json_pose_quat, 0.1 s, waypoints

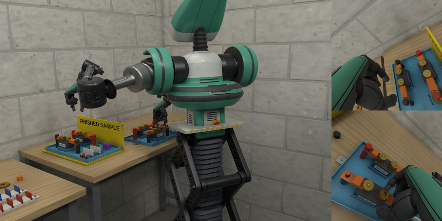R 344 70 92, -8 -3 -100, 88 48 -9, 22, tips 15 21 124, 15 73 125, 6 43 74, -10 40 66, -21 39 60. L 309 502 225, 0 0 -100, -71 -71 0, 17, tips 15 -24 124, 15 -69 125, 7 -44 74, -10 -40 66, -22 -39 59. Base. Camera -1193 642 502, 91 -36 -20, -37 -93 -3
{"right": {"position": [0.344, 0.070, 0.092], "rotation": [0.026, -0.511, -0.858, 0.035], "gripper": 0.022, "thumb": [0.015, 0.021, 0.124], "index": [0.015, 0.073, 0.125], "middle": [0.006, 0.043, 0.074], "ring": [-0.010, 0.040, 0.066], "little": [-0.021, 0.039, 0.060]}, "left": {"position": [0.309, 0.502, 0.225], "rotation": [0.002, 0.924, -0.382, 0.000], "gripper": 0.017, "thumb": [0.015, -0.024, 0.124], "index": [0.015, -0.069, 0.125], "middle": [0.007, -0.044, 0.074], "ring": [-0.010, -0.040, 0.066], "little": [-0.022, -0.039, 0.059]}, "base": [0.000, 0.000, 0.000]}

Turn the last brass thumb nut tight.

{"right": {"position": [0.339, 0.071, 0.090], "rotation": [0.042, -0.773, -0.632, 0.031]}, "left": {"position": [0.311, 0.501, 0.225], "rotation": [0.002, 0.924, -0.383, 0.000], "index": [0.015, -0.069, 0.126], "middle": [0.006, -0.044, 0.074], "little": [-0.021, -0.039, 0.059]}}
